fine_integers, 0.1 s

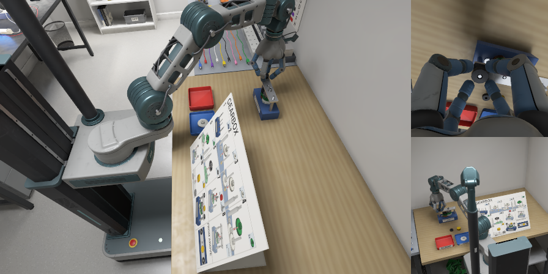R 657 266 977, 0 0 -100, -51 -86 0, 34, tips 0 -27 157, 27 0 158, 0 27 158, -27 0 157. Base. Camera 372 -467 1553, 1 61 -80, 99 -9 -5
65698,26630,97738,-30263,8361,69,3437,0,-2664,15712,2672,0,15753,0,2673,15767,-2668,0,15726,0,0,0

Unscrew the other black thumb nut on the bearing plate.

65707,26660,97757,-30179,8666,56,3420,0,-2601,15722,2682,0,15749,0,2729,15764,-2679,0,15722,12,0,0
